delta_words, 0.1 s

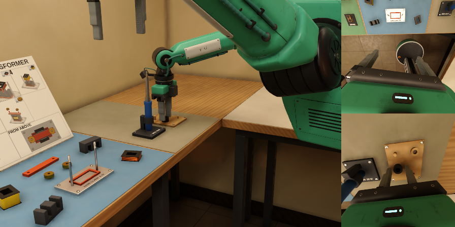R -28 437 1283, 0 100 0, 44 0 90, 39. L -108 83 811, 0 100 0, 66 0 76, 110. Base. Camera 466, -1 32 95, 100 2 0

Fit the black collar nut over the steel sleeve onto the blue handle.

R away 1 tipleft 1 close 39 L right 0 tipaway 0 B500500500
